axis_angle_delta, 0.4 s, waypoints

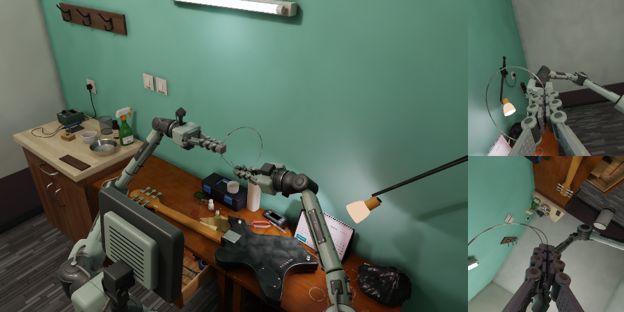R 547 6 1205, 11 95 -28, -94 1 -35, 0. L 500 49 1295, 0 -100 0, -100 0 3, 0. Camera -167 -493 1788, 69 51 -52, 60 -80 3

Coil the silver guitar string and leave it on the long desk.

right position: -0.3 0.7 0.3; rotation: -0.88 -0.28 -0.39 25.1
left position: 0.0 0.0 0.0; rotation: 0.02 -0.09 1.00 0.1; gripper: 0.0
